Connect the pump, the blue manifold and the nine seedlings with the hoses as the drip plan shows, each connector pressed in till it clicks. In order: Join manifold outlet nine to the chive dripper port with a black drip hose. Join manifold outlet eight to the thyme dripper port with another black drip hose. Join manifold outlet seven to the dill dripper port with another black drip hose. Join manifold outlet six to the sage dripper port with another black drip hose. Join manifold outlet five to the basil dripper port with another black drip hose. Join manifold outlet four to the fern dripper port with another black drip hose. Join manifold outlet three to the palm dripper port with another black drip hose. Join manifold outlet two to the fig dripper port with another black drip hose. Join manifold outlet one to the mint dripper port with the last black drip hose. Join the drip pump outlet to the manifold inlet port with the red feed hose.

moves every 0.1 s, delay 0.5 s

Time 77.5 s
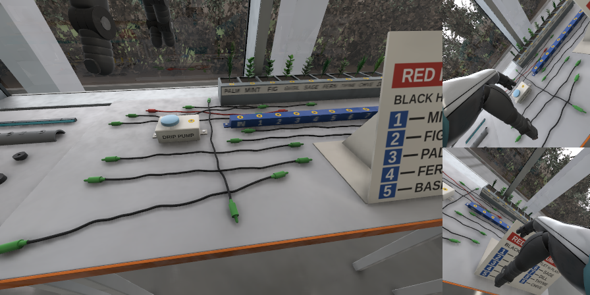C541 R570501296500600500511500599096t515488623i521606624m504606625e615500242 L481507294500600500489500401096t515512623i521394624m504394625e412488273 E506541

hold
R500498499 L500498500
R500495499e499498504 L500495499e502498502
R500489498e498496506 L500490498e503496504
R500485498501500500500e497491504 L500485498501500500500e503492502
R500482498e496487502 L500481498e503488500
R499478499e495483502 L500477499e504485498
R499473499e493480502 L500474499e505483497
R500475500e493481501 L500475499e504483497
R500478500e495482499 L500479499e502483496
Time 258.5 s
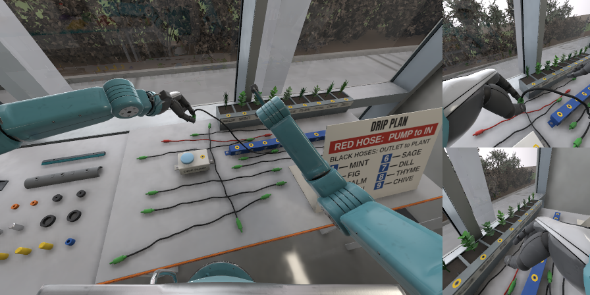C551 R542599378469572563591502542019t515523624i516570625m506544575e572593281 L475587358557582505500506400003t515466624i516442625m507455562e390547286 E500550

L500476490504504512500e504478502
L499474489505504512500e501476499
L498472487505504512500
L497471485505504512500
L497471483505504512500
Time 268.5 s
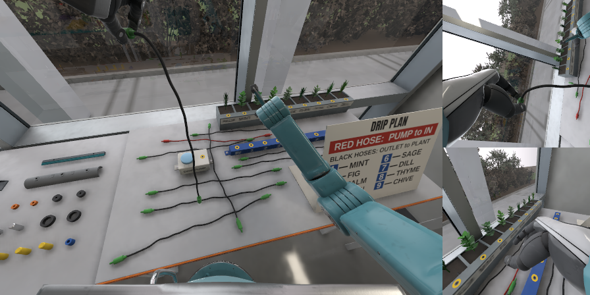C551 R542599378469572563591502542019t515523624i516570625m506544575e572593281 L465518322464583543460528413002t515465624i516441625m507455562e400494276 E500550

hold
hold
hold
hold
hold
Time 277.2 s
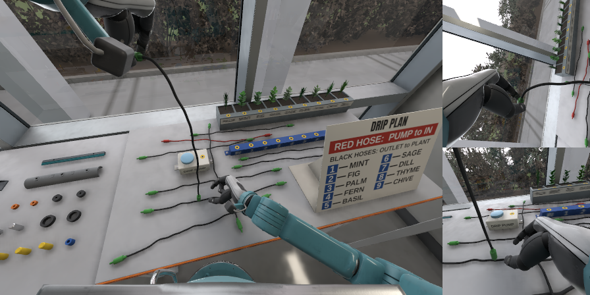C551 R492630307426567504511506599019t515523624i516570625m506544575e588608244 L465526322464583543460528413002t515465624i516441626m507455562e399497278 E500550

R497500501
hold
hold
hold
hold
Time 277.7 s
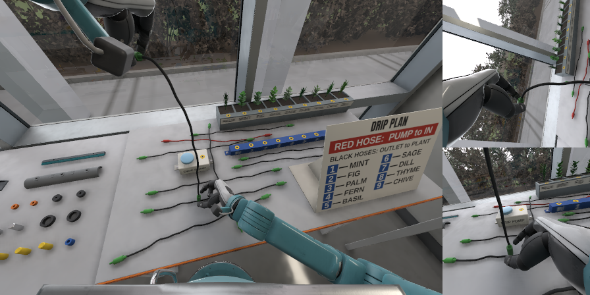C551 R483631304424565501510510599019t515523624i516570625m506544575e580610244 L465526322464583543460528413002t515465624i516441626m507455562e399497278 E500550

hold
R501500500499500500500
R501500500498500500500
hold
hold
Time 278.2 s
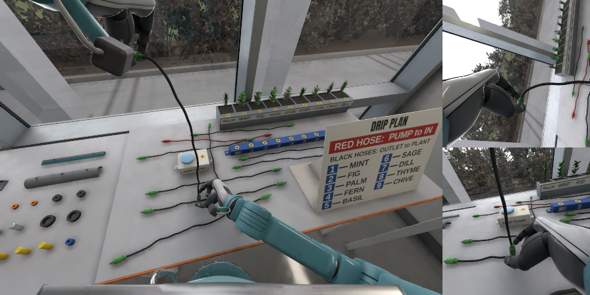C551 R482631304424565501510510599019t515523624i516570625m506544575e580611244 L465526322464583543460528413002t515465624i516441626m507455562e399497278 E500550

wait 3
Rt500502500i499499500
Rt500505500i499496500
Ri500496500
Rt500504500i500495500
Rt500504500i500495500
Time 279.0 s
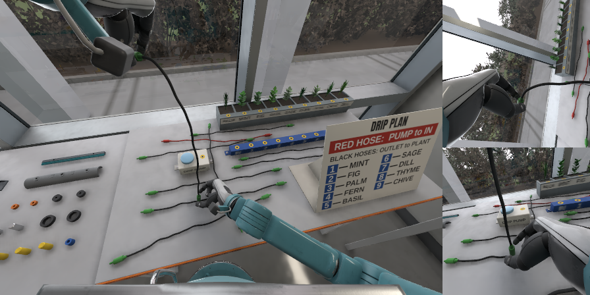C551 R483631304424565500510512599019t515523624i516570625m506544575e580610245 L465526322464583543460528413002t515465624i516441626m507455562e399497278 E500550

Rt500504500i500495500
Ri500495500
Rt500504500i501495500
Rt500504500i501495500
Rt500504500i501495500
Rt500501499i500498499
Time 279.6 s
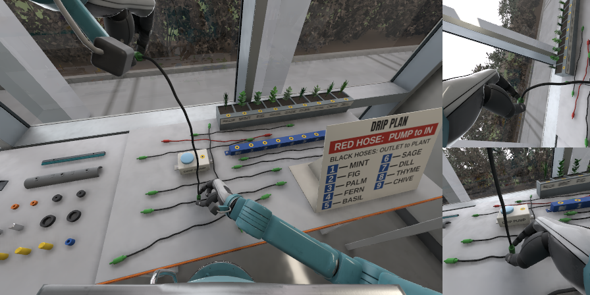C551 R482631304424565500510512599011t515529624i515565625m506544575e580610245 L465526322464583543460528413002t515465624i516441626m507455562e399497278 E500550

Rt500504498i500495498m500500498
Rt501509497i501491496m501500497
Ri501492497
Rm500500497
Rm500500497
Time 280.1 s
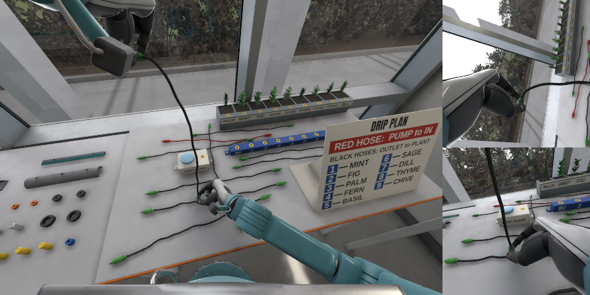C551 R482631304424565500510512599003t515533625i516560626m506544575e580610245 L465526322464583543460528413002t515465624i516441626m507455562e399497278 E500550

Rm500500497
Rm500500497
hold
Rm500500497
hold
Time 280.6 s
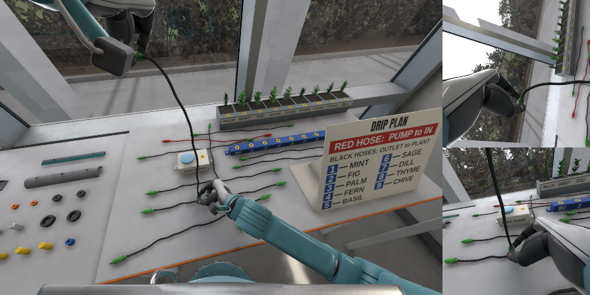C551 R482631304424565500510512599002t515534624i516558625m506544571e580610245 L465526322464583543460528413002t515465624i516441626m507455562e399497278 E500550

Rm500500497
R501496500 L498507500
R503490500m500500497 L494520499
R506485502 L489532498500499500500
R508483503500499499500 L485538498e487517501
R510484506501498495500 L483539500499497501500e488516501
R513487509501498488500 L481538501497494503500e493514504
R516490511502497484500 L480537503496492504500
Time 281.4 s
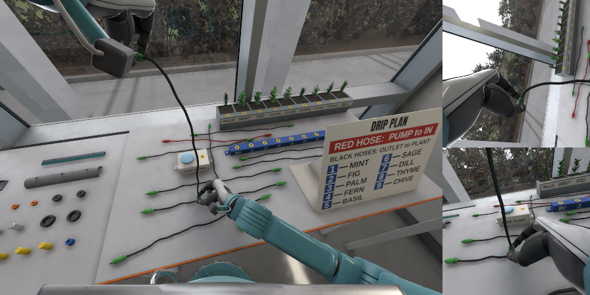C551 R483630304424565500510512599002t515534624i516558625m507544565e580610245 L465527322464583543460528413002t515465624i516441626m507455562e399498278 E500550

R517491512502496482500 L479536503497491504500
R517493512502496481500 L478535503497491504500
R516492513502496482500 L477535504496491504500
R516493513502496482500e498486528 L477535504496491504500e497516505
R517493513502497482500e498485527 L478535504497491504500e498515505
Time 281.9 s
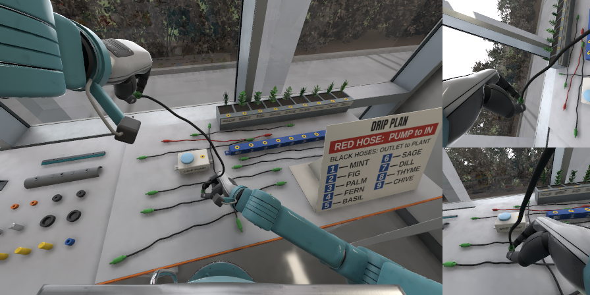C551 R488623306430571500510510599002t515534624i516558625m507544563e582608251 L457546321460583540463526411002t515465624i516441626m507455562e393506280 E500550

R517493512502497482500 L478535504497491504500e498516505
R516494512501496482500 L478535504496491504500
R516494512501496481500 L477535504496491504500
R516494513502496481500 L477536503497491504500
R516494512502497483500 L478534503497491504500
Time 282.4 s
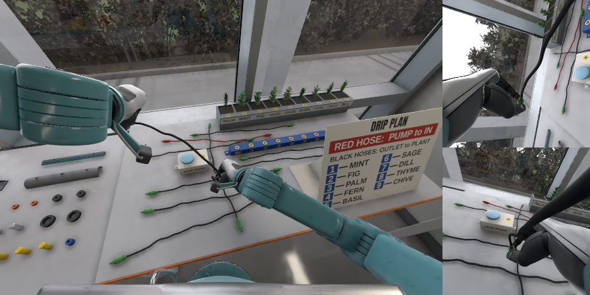C551 R498619313457590499505504600002t515534624i516558625m507544563e582602265 L444565323449582527477517404002t515465624i516441626m507455562e391515283 E500550

R514494511502497485500 L480531503497492503500e501515503
R512496509502497486500 L483527503497493503500e501511503
R509497507501498489500 L487521502498495502500e500508502
R507498505501499492500 L491514502499497501500
L496506501
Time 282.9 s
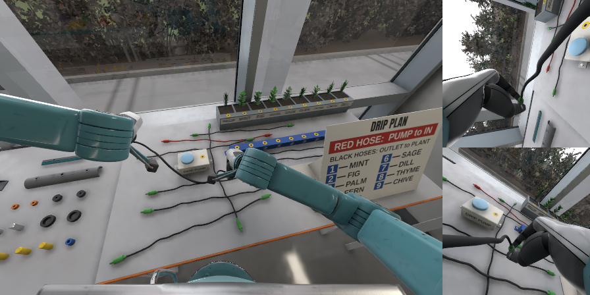C551 R508617319489599500499500600002t515534624i516558625m507544563e580595276 L432584324440579512493510401002t515465624i516441626m507455562e390525285 E500550

hold
hold
hold
hold
L500500500
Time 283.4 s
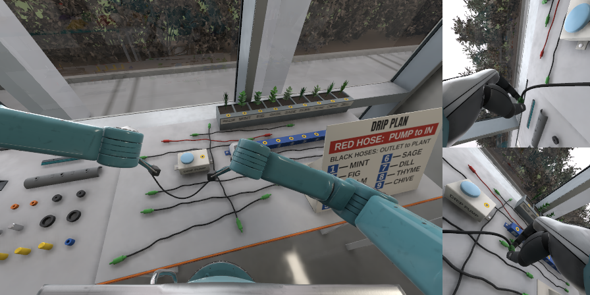C551 R515614324512599502494498600002t515534624i516558625m507544563e579589282 L423596325435576502504506400002t515465624i516441626m507455562e390530286 E500550

hold
hold
hold
hold
hold
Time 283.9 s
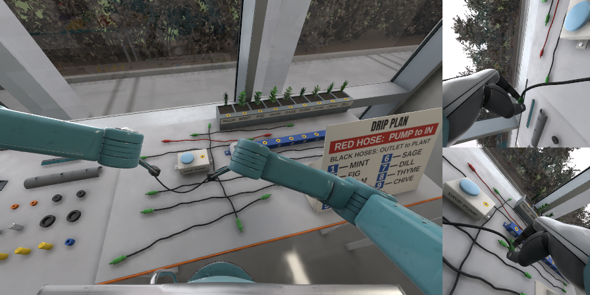C551 R515614324513599503494498600002t515534624i516558625m507544563e579589282 L423597325435576502504506400002t515465624i516441626m507455562e390531287 E500550

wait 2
R504507510501498495500 L496507500498496502500
R507514520502495490500 L492514500497492503500
R507517524503494486500 L489522501497491503500
R506515522504495485500 L487527501498492503500
R503511518504496484500 L486529501499493503500
R502508516504496483500 L487528501499495502500
R502506516504497483500e484490511 L488526501500497502500e503511502
R502504516503498483500 L489524499500498501500
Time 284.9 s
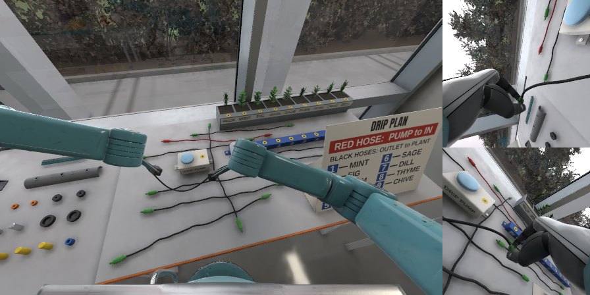C551 R517617328520598505491497600002t515534624i516558625m507544563e579588283 L422599325434575497509504401002t515465624i516441626m507455562e391532288 E500550

R503503518503498483500 L490521497501499501500
R504504518503498484500 L491521495
R503509514502499487500 L494522496501500500500
R502515509501499491500 L496523497
R501512505 L498516499
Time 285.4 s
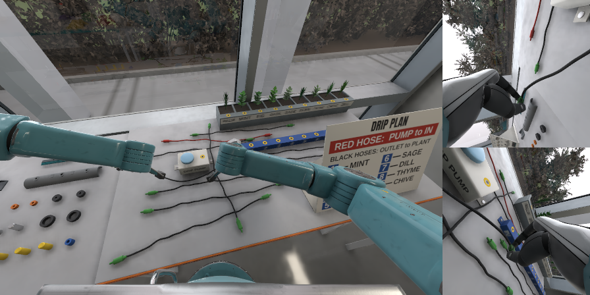C551 R520622338547587513482495598002t515534624i516558625m507544563e572584288 L415614325431571487520502402002t515465624i516441626m507455562e394540290 E500550

R501505501501500499500
hold
hold
hold
L500500500 B499499500
